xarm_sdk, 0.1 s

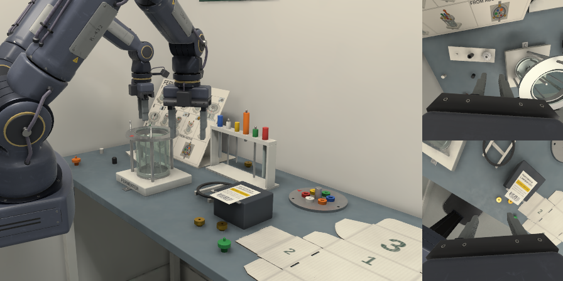R 462 -92 1003, 0 0 -100, 77 -64 0, 65. L 521 379 948, 0 0 -100, -5 -100 0, 27. Base. Camera -10 -1057 1290, 47 84 -27, 87 -49 0
right.set_servo_cartesian([462.1, -92.3, 1002.9, 179.9, 0.1, 50.2])
right.set_gripper_position(501)
left.set_servo_cartesian([521.2, 379.3, 947.8, 179.8, -0.1, -2.8])
left.set_gripper_position(212)
base.move(0.0, 0.0, 0.0)

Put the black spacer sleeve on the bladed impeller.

right.set_servo_cartesian([462.0, -92.4, 1002.8, 179.9, 0.1, 50.2])
left.set_servo_cartesian([530.1, 421.4, 914.7, 179.7, 0.0, -1.8])
